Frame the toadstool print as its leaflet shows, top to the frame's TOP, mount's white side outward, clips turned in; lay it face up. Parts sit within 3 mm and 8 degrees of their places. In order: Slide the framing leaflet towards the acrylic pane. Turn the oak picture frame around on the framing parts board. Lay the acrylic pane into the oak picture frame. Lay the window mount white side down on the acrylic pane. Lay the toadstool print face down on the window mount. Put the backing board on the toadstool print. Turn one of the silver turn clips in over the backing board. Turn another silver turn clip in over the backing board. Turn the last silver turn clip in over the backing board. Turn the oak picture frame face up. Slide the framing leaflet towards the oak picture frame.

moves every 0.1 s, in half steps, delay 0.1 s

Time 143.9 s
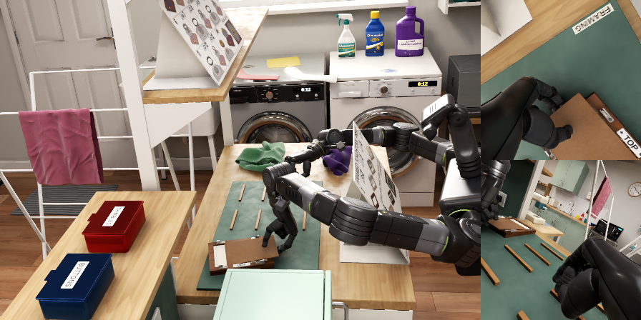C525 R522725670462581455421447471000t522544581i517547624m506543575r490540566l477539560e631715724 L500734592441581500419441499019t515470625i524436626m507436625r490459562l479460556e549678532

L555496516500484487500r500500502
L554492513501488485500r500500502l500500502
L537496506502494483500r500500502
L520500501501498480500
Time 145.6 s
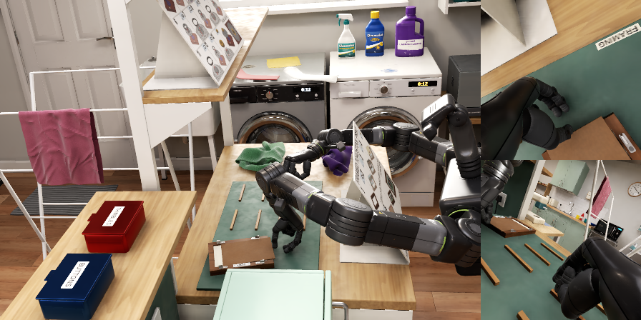C525 R522725670462581455421447471000t522544581i517547624m506543575r490540566l477539560e631715724 L506735594458591496410457492019t515470624i524436626m507436625r490459566l478460559e547681536

hold
hold
L496496498
L493496496
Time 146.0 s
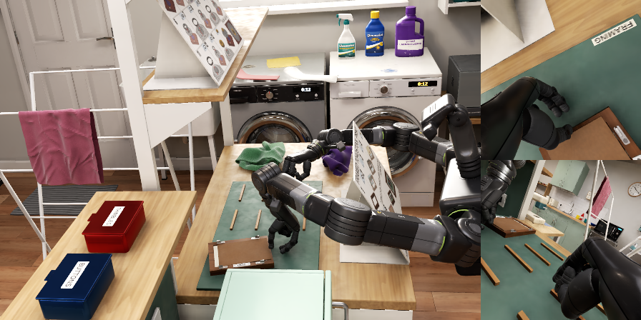C525 R522725670462581455421447471000t522544581i517547624m506543575r490540566l477539560e631715724 L505735594458591496410458492019t515470624i524436626m507436625r490459566l478460559e547681536

L490498497
L490498497
L488498498
L489496499
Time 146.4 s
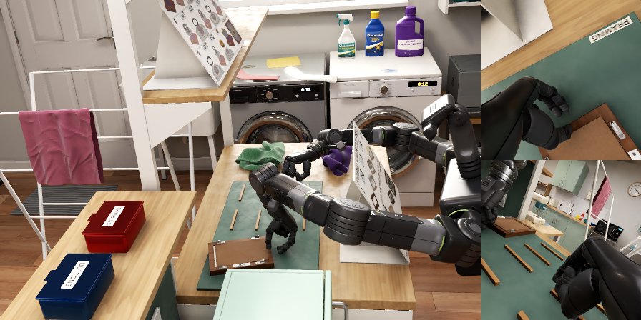C525 R522725670462581455421447471000t522544581i517547624m506543575r490540566l477539560e631715724 L502735594458591496410458492019t515470624i524436626m507436625r490459566l478460559e547681537

L496492498e500492513
L503486499e502490508
R499496493 L509480500
R492498485 L510478498502498501500
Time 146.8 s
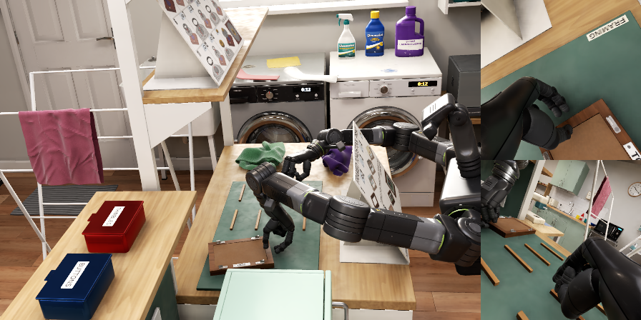C525 R522725670462581455421447471000t522544581i517547624m506543575r490540566l477539560e631714724 L501734593458591496410458492019t515470624i524436626m507436625r490459566l478460559e547680538

R481494472502500501500 L513470493507490499500
R474492459504498502500 L519466485513480498500
R471492453504498502500 L523470474524462497500
R468492449504498502500e456484472 L527478467531450496500
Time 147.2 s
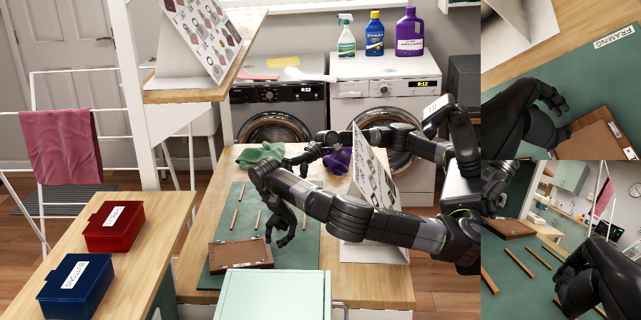C525 R517725663462581456421447469000t522544581i517547624m506543575r490540566l477539560e624713720 L504728592459591498411459480019t515470624i524436626m507436625r490459566l478460559e550678530

R467492448504498500500 L528482461536442497500
R468490449504498502500 L530482461539440496500
R467492451504498502500 L530482461539438496500
R468492453504498502500 L531482464539440496500
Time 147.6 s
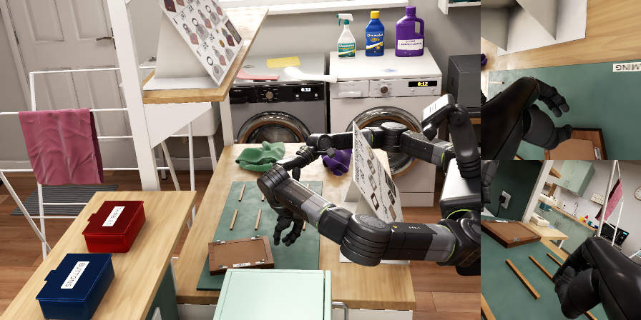C525 R510724653463582457422447467000t522544581i517547624m506543575r490540566l477539560e615710713 L510724584461592505428473436019t515470624i524436626m507436625r490459566l478460559e558683507

R468492453504498502500 L531482464539442496500e559536407
R470492454504498502500 L530484466536444497500
R476492460 L525486470531452496500
R480494469502500501500 L521488477524462497500
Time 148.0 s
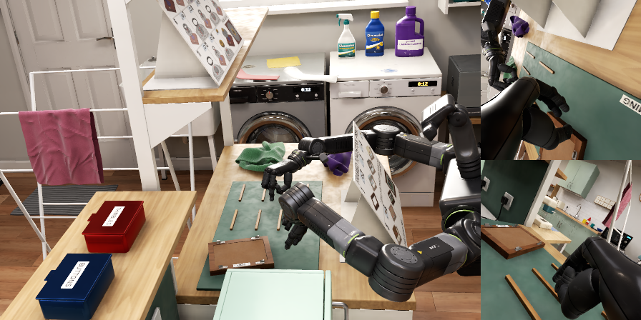C525 R503723644463583458423448464000t522544581i517547624m506543575r490540566l477539560e609709707 L515722578460591512458493410019t515470624i524436626m507436625r490459566l478460559e567690492

R487496482 L515492485517474498500
R492496489501500503500e490494485 L511494492510482498500
L506496497505492498500e504516493
hold
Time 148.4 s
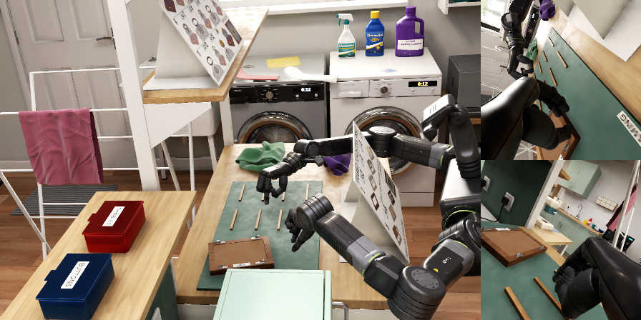C525 R499722639462583459424447463000t522544581i517547624m506543575r490540566l477539560e605707703 L517720574459590515479507403019t515470624i524436626m507436625r490459566l478460559e574697484

L503500499500500500500
L502496501
hold
hold
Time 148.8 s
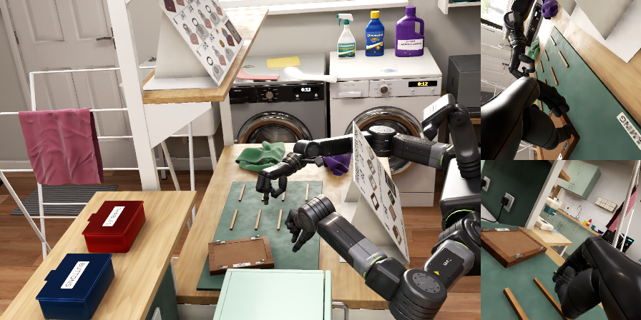C525 R500722639462583459424447463000t522544581i517547624m506543575r490540566l477539560e605707703 L518720574459590516479507403019t515470624i524436626m507436625r490459566l478460559e574698484

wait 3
Lt504498500i500495501m500499500
Lt527487497i502474501m500488504r500501507l500500501
Lt546469485i503449492m500456504r498493532l500500517
Lt546452469i502435477m499429490r494453553l493478541
Lt522444458i501449475m498432479r491408534l483435537
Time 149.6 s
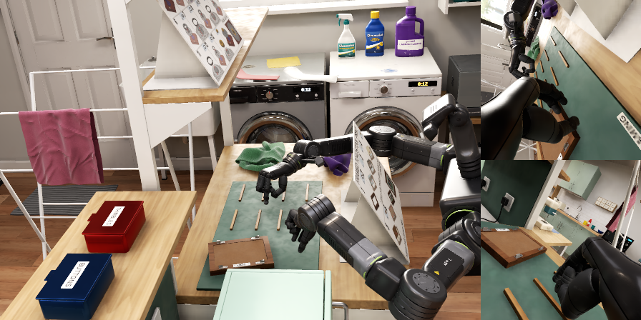C525 R500722639462583459424447463000t522544581i517547624m506543575r490540566l477539560e605707703 L518720574459590516479507403033t551452618i526400624m507409631r490459586l479462569e574698484

Lt499453461i499474483r491408504l479422512
Lt487470475i500491492m498484488r499443482l486439487
Lt493489490i498501501m499497498l496475485
Lt497505505i494522516m499522513r503504503l500494495
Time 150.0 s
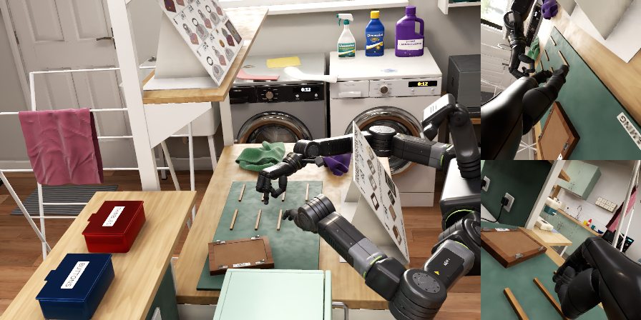C525 R500722639462583459424447463000t522544581i517547624m506543575r490540566l477539560e605707703 L518720574459590516479507403027t562400575i526362603m505354610r481365607l459386594e574698484

Lt495521513i490555526m499569514r503542517l503520512
Lt484535514i493578520m501596481r505586499l511561510
Lt471544504i497570506m502576454r506587462l517578481
Lt472539495m503536453r505554450l514557459
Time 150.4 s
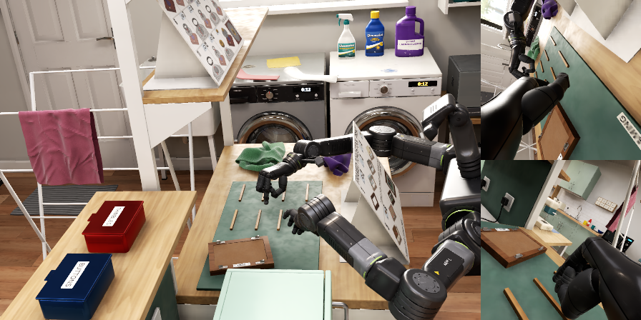C525 R500722639462583459424447463000t522544581i517547624m506543575r490540566l477539560e605707703 L518720574459590516479507403000t552415586i517410628m504421622r485406620l463404602e574698484

Lt480525494i501515497l509522462
Li501504499m500501494r501502490l504502483
Lt493505498m500500497r501500494l501500495
R504496502 Lt497502498i500503499r500500495
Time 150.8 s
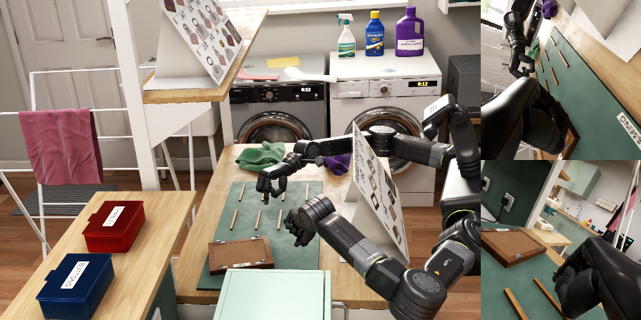C525 R500722639462583459424447463000t522544581i517547624m506543575r490540566l477539560e605707703 L518720574459590516479507403000t525454582i517449625m506457576r490460571l477461562e574698484

L502498501 B500499501
R505496503 L501498503t499501499 B500498502
R504498505500502500500 L501496503500502500500 B501498503
R504498505 L500496504t499500500 B501497504
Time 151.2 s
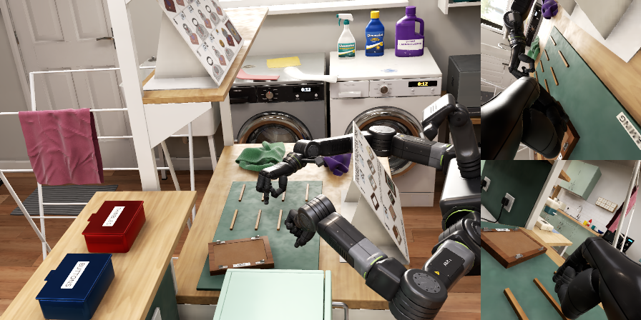C525 R500722639462583459424447463000t522544581i517547624m506543575r490540566l477539560e605707703 L518720574459590516479507402000t522456581i517452625m506457574r490460566l478461560e575698484

R503498504500502500500 L498498504500502500500 B501496505
R504498505500502500500 L498498504 B501495506
R506496506500504500500 L498496504499504502500 B501494507
R506498506 L497496505 B501493508
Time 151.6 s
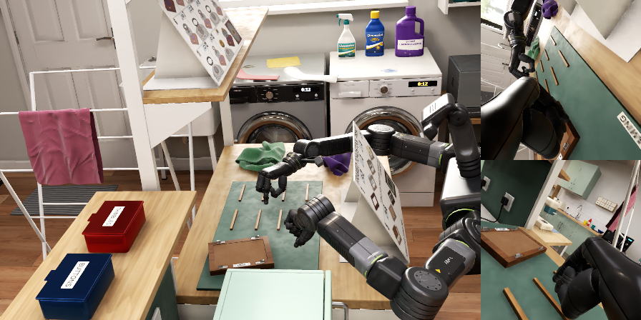C525 R499722639462583459423447463000t522544581i517547624m506543575r490540566l477539560e604706705 L517720574459590516479507402000t521456580i517452625m506457574r490460566l478461560e576697486

R507496508500504500500 L497496505500504500500 B501492509
R507498508500504500500 L495498504500504500500 B501491510
R507496508500504500500 L496498507500504500500 B502491511
R506498510500504500500 L496498507500506500500 B502491512
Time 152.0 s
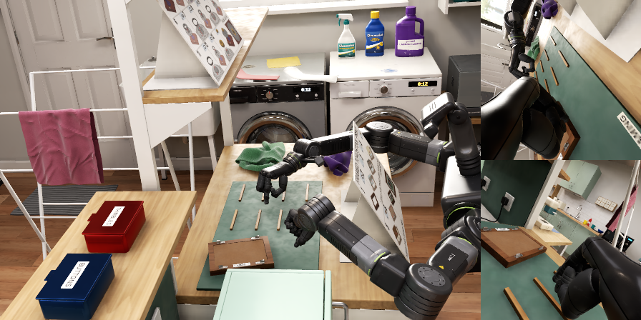C525 R500722639462583459423447463000t522544581i517547624m506543575r490540566l477539560e603705708 L517720574459590516479507403000t521456580i517452625m506457574r490460566l478461560e578696487

R504498509500506500500 L492498507500506500500 B502490512
R506498510500506500500 L493498505500506500500 B502489513
R510496512500506500500 L494496508500506500500 B502488514
R510498512500506500500 L494496508499506502500 B502488515
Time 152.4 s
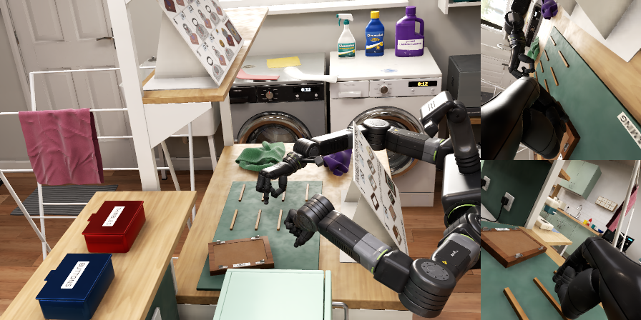C525 R500722639463583459423448463000t522544581i517547624m506543575r490540566l477539560e601703712 L517720574459590516479507403000t521456580i517452625m506457574r490460566l478461560e582695491

R508496511499506502500 L493496510499506502500 B502487515
R508498511500506500500e508484506 L491498509500506500500 B502487516
R509498514500508500500 L491498509500508500500 B503486517
R509496514500508500500 L491496509500508500500 B503485517
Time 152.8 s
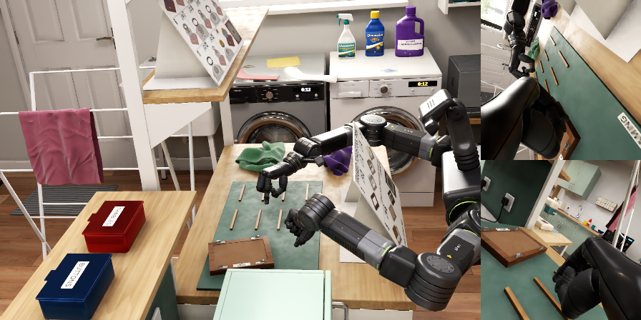C525 R500722639463583459423448463000t522544581i517547624m506543575r490540566l477539560e598700717 L517720574459590516479507403000t521456580i517452625m506457574r490460566l478461560e586694494

R508498515500508500500 L490498510500508500500 B503485518
R508498515500508500500 L490496510500508500500 B503485518
R509498514500508500500 L491496509500508500500 B503484518
R510498512500508500500 L488498510500508500500 B503484519
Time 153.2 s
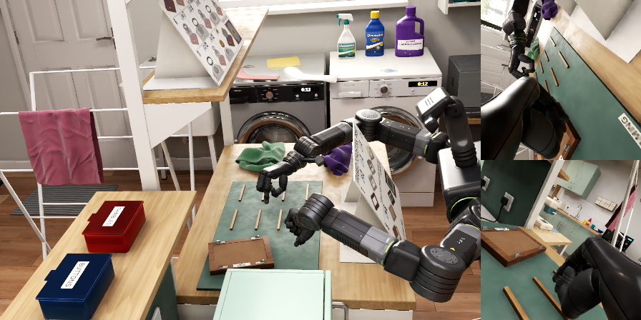C525 R500722640462583459423447464000t522544581i517547624m506543575r490540566l477539560e595698722 L517720574459590516478507403000t521456580i517452625m506457574r490460566l478461560e589693499

R509498516500508500500 L489498512499508502500 B503484520
R510496515500508500500 L490498510500508500500 B503484520
R510498515500508500500 L490498510500508500500 B503483520
R509498516500508500500e508498511 L487496511500508500500 B503483520
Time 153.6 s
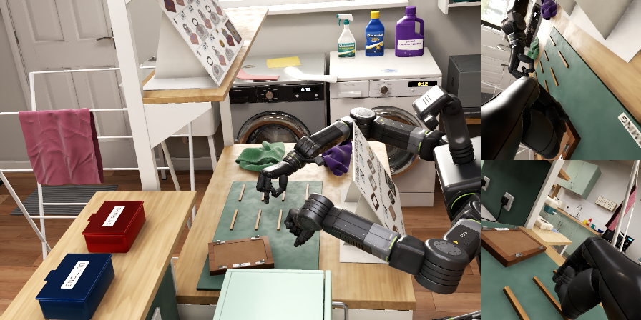C525 R500722640462583459423448463000t522544581i517547624m506543575r490540566l477539560e591698725 L517720574459590516478507403000t521456580i517452625m506457574r490460566l478461560e592692503

R509498516500508500500 L489496512500508500500 B503483520
R508496515500508500500 L487498511500508500500 B503483520
R508498515500508500500 L488498510499508502500 B503483521
R509498516500510500500 L490496510499508502500 B504483521
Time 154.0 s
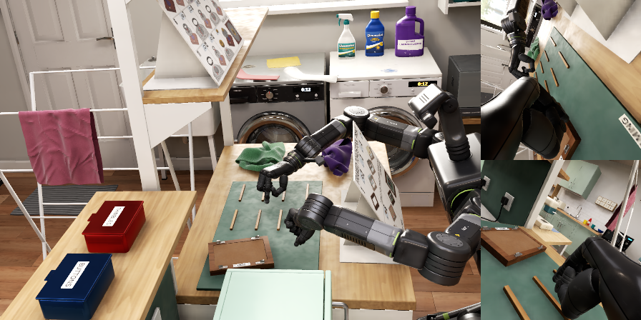C525 R500722640463583459423448463000t522544581i517547624m506543575r490540566l477539560e586698731 L517720575459590516478507403000t521456580i517452625m506457574r490460566l478461560e595692509

R509498516500510500500 L489496512500508500500 B504483520
R508498515500508500500 L486498513500510500500 B503483520
R508500515500508500500 L487498511500508500500 B503483520
R510496515499508502500 L490496510500508500500e479490518 B503484520
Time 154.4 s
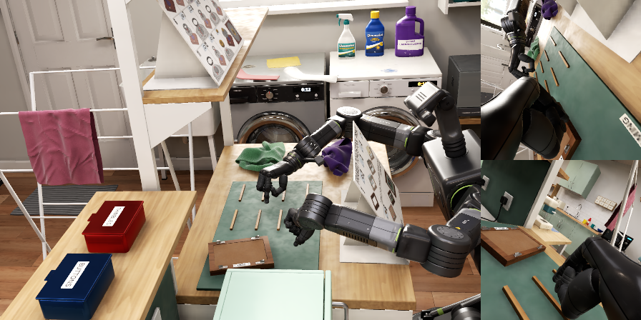C525 R500722641463583460423448463000t522544581i517547624m506543575r490540566l477539560e579700736 L517720575459590516478507403000t521456580i517452625m506457574r490460566l478461560e599691517

R508496515500508500500 L490498510500508500500 B503484519
R509498514500508500500 L490498510500508500500 B503484519
R508498515500508500500 L490498510500508500500 B503484519
R508498515500508500500 L489496512499508502500 B503485518
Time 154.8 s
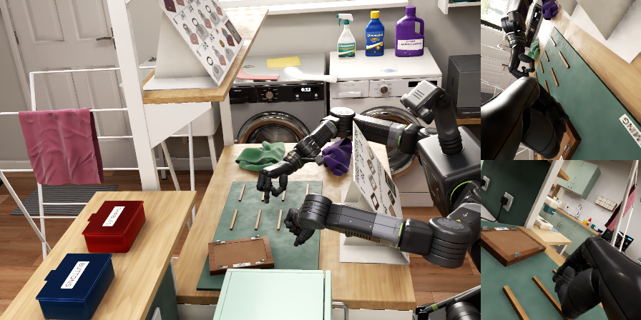C525 R500722641462583459423447464000t522544581i517547624m506543575r490540566l477539560e575701739 L517720575459590516478507403000t521456580i517452625m506457574r490460566l478461560e601690521

R509496514500508500500 L489496508499508502500 B503485518
R509498514500508500500 L490498510500508500500 B503485518
R507498513502506501500 L491498509500506500500 B502486517
R506498514500506500500 L492496511500506500500 B502487516
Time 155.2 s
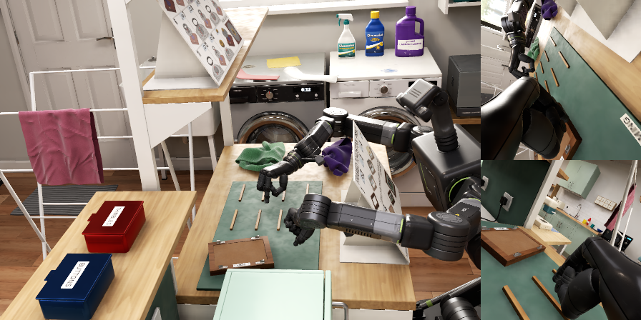C525 R500722641462583459423447464000t522544581i517547624m506543575r490540566l477539560e569702742 L517720575459590516478507403000t521456580i517452625m506457574r490460566l478461560e602689527

R507498513500506500500 L493496510500506500500 B502487515
R507498513500506500500 L492498507500506500500 B503487515
R507498513500506500500 L492498507500506500500 B502488514
R506498510500506500500 L492498507500506500500 B502489513
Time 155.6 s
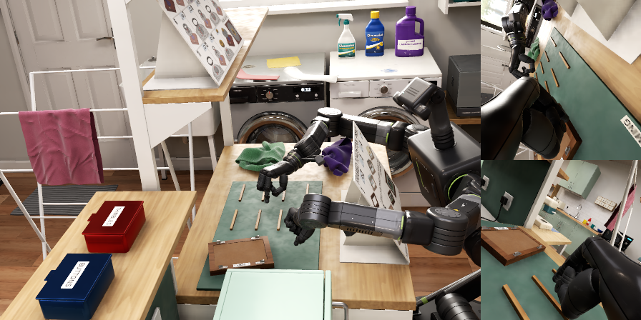C525 R500722641462583459423447464000t522544581i517547624m506543575r490540566l477539560e563702745 L517720575459590516478507403000t521456580i517452625m506457574r490460566l478461560e603689534

R507498508500506500500 L495498509500506500500 B502490512
R506498510500506500500 L494496508499504502500 B502491512
R504498509500504500500 L494498506499504502500 B502491511
R505496507500504500500 L497498505500504500500 B501491510
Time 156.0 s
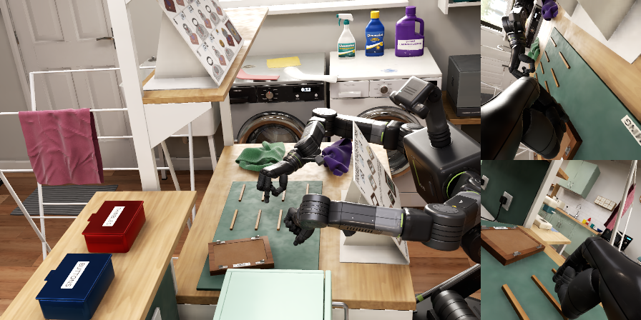C525 R500722641462583460423448464000t522544581i517547624m506543575r490540566l477539560e560703746 L517720576459590516478507403000t521456580i517452625m506457574r490460566l478461560e603689536

R504496509e502494501 L496498507500504500500 B501492509
R505498507500504500500e501496503 L497496505500504500500 B501494508
R504498505e500498500 L497496505 B501494507
R504500502500502500500 L496500503500502500500 B501495506
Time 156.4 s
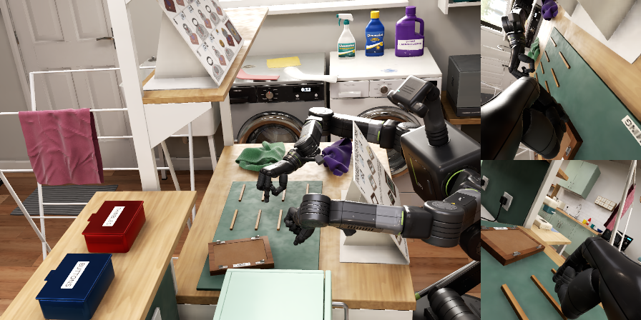C525 R500722642462583459423447464000t522544581i517547624m506543575r490540566l477539560e557702747 L517720576459590516478507403000t521456580i517452625m506457574r490460566l478461560e604689540

R503496506499502502500 L498496504 B501496505
L501498503500502500500 B501497504
R503498504 L501498503 B500497503
R503498504500502500500 B500498502
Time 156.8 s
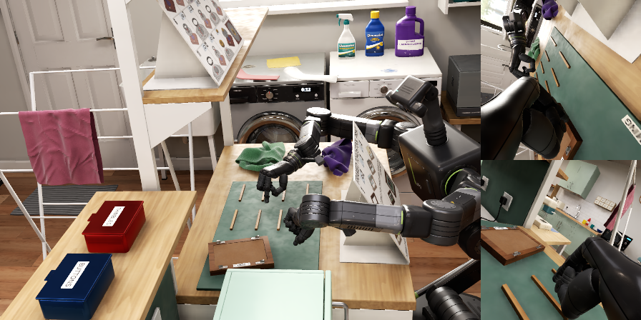C525 R500722641462583459423447464000t522544581i517547624m506543575r490540566l477539560e555702747 L517720576459590516478508403000t521456580i517452625m506457574r490460566l478461560e604689541

hold
hold
hold
R496496491 L496500500505492498500
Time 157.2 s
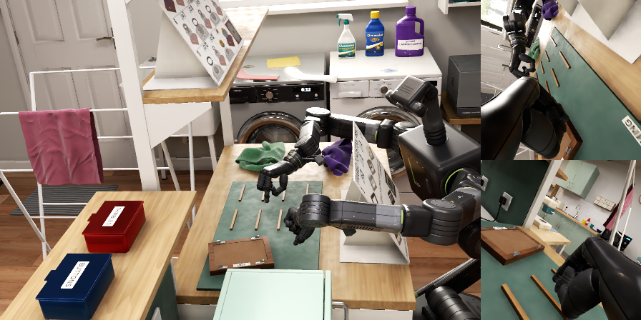C525 R500722642462583460423447464000t522544581i517547624m506543575r490540566l477539560e554702748 L517720576459590516478508403000t521456580i517452625m506457574r490460566l478461560e604689542

R489496478502498501500 L488502501513482498500
R475496457506496501500 L475506496522466496500
R464496440508496502500 L465508493531452496500
R459496428508496502500 L458512493537442495500
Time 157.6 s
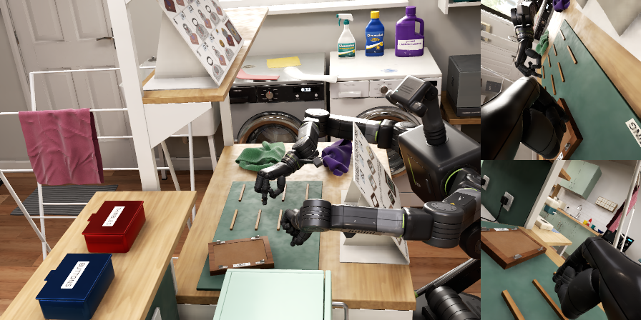C525 R497722637462584461424448462000t522544581i517547624m506543575r490540566l477539560e552701743 L514721576458589519491516402000t521456580i517452625m506457574r490460566l478461560e604692541

R456500425508494502500e483488414 L456512493540438494500
R458504425507494504500e486490411 L455514494541438495500
R458506425507494504500e491496407 L455514494541438495500
R460514426508494502500e495502404 L455516494541438495500
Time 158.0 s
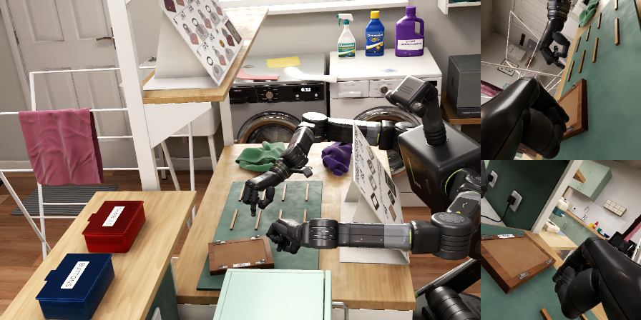C525 R487723619463586465426450455000t522544581i517547624m506543575r490540566l477539560e548699720 L503725574453585524538544419000t521456580i517452625m506457574r490460566l478461560e610698535

R461516429508496502500e502504403 L457512495539440496500
R467518439507496504500 L465514497534446496500
R473514449505496503500 L470506500529456497500
R481512467 L481504501520470497500
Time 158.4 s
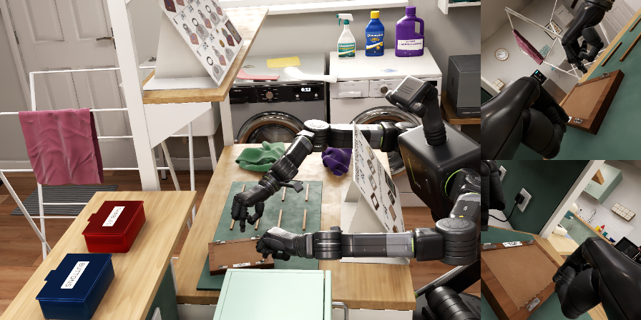C525 R479726606463588469428452450000t522544581i517547624m506543575r490540566l477539560e548699706 L495728572447581526564558450000t521456580i517452625m506457574r490460566l478461560e612698534

R490506481501500503500 L487502502512480499500
R497500494
hold
R501498503
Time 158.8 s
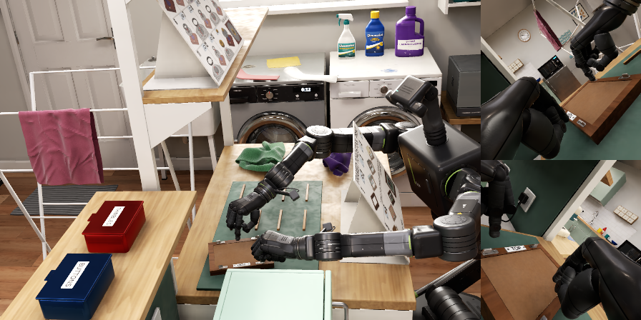C525 R476729601463588470429452448000t522544581i517547624m506543575r490540566l477539560e549701698 L492729572444579525572562468000t521456580i517452625m506457574r490460566l478461560e611697535

L502496501500500500500
hold
hold
L503496504
L502496505
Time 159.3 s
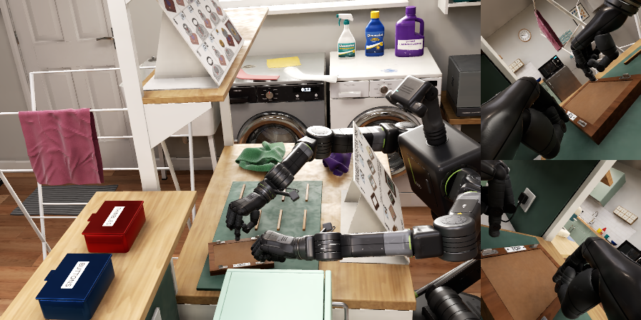C525 R476729601463588470429452448000t522544581i517547624m506543575r490540566l477539560e549701698 L491729572444579525572562468000t521456580i517452625m506457574r490460566l478461560e611697535

L501496507
L502496505
hold
hold
R504502502 L506498501
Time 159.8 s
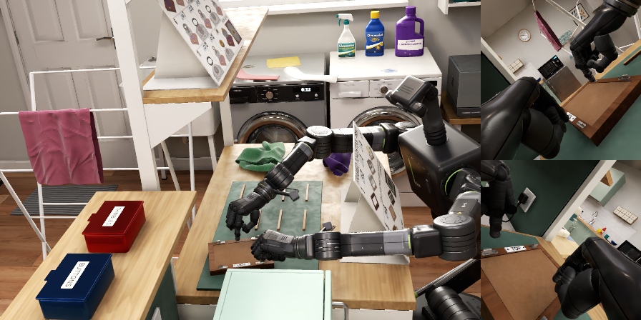C525 R476729601463588470429452448000t522544581i517547624m506543575r490540566l477539560e549701698 L491729572444579525572562468000t521456580i517452625m506457574r490460566l478461560e611696535

R503510504 L510502503
R503524504 L512512502
R503532504500498500500 L513520505
R504526502 L510518512
